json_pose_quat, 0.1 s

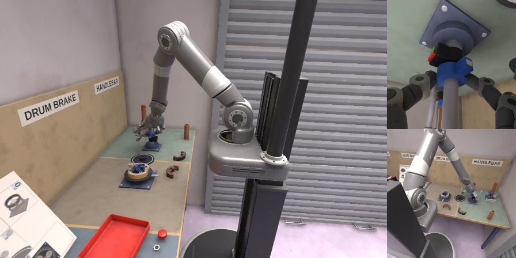R 530 -374 108, 30 -47 -83, 85 53 0, 40, tips 0 -33 176, 30 95 176, 0 30 178, -30 99 175. Base. Camera 178 810 636, 7 -92 -38, -100 -9 4
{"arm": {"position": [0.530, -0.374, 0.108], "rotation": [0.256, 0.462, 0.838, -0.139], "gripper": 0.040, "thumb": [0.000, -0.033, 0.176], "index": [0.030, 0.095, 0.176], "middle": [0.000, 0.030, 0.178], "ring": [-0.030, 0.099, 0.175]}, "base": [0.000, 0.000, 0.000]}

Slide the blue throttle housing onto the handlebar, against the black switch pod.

{"arm": {"position": [0.530, -0.374, 0.103], "rotation": [0.257, 0.461, 0.838, -0.141], "gripper": 0.025, "thumb": [0.000, -0.024, 0.174], "middle": [0.000, 0.016, 0.174]}}
